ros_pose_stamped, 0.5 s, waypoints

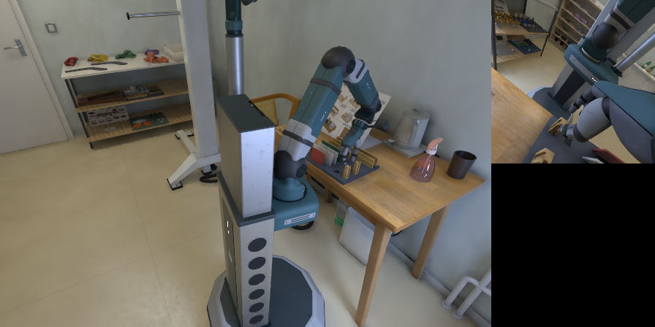R 398 108 855, 2 -13 -99, -98 -20 0, 17, tips 16 25 124, 15 69 125, 7 44 74. Base. Camera -300 -651 1475, 26 79 -56, 95 -32 -2
pose: {position: {x: 0.3981, y: 0.1081, z: 0.8548}, orientation: {x: 0.772, y: -0.632, z: 0.051, w: 0.043}}
gripper: {position: 0.0166}
thumb: {thumb_x: 0.0155, thumb_y: 0.0247, thumb_z: 0.1241}
index: {index_x: 0.0153, index_y: 0.0690, index_z: 0.1253}
middle: {middle_x: 0.0065, middle_y: 0.0437, middle_z: 0.0743}
base: {forward: 0.0000, left: 0.0000, turn_left: 0.000}

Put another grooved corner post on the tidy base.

pose: {position: {x: 0.3982, y: 0.1077, z: 0.8139}, orientation: {x: 0.773, y: -0.631, z: 0.048, w: 0.041}}
gripper: {position: 0.0164}
thumb: {thumb_x: 0.0155, thumb_y: 0.0248, thumb_z: 0.1241}
index: {index_x: 0.0152, index_y: 0.0686, index_z: 0.1253}
middle: {middle_x: 0.0065, middle_y: 0.0439, middle_z: 0.0744}
base: {forward: 0.0001, left: 0.0000, turn_left: 0.000}
